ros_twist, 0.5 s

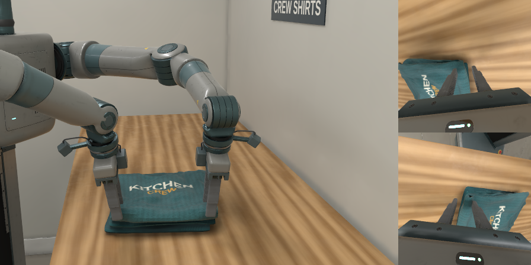R 493 -122 82, -5 31 -95, -49 82 29, 46. L 691 -13 82, -18 20 -96, 49 -83 -26, 46. Base. Camera 1129 -1052 564, -40 88 -26, 91 41 0

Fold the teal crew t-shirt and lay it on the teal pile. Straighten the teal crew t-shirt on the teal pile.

right_twist: {linear: {x: 0.002, y: -0.004, z: 0.080}, angular: {x: -0.20, y: -0.14, z: 0.00}}
right_gripper: {position: 0.055}
left_twist: {linear: {x: -0.002, y: 0.002, z: 0.080}, angular: {x: -0.18, y: -0.14, z: 0.00}}
left_gripper: {position: 0.055}
cmd_vel: {linear: {x: 0.000, y: 0.000}, angular: {z: 0.000}}
